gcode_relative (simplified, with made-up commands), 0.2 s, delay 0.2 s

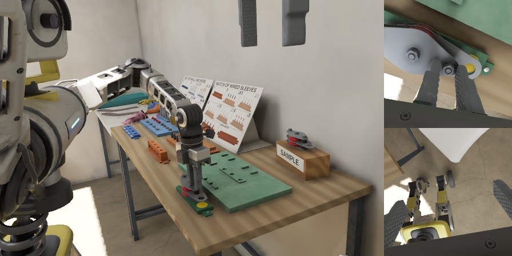R 398 -243 1310, 0 0 -100, 0 -100 0, 110. L 367 215 908, 0 0 -100, 40 -91 -1, 20. Base. Camera 246 -583 1308, 15 95 -27, 98 -18 -9

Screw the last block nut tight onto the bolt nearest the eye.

T2 G91 G1 X0.3 Y0.2 Z0.3 A-0.5 B-0.3 C25.4 S20.1
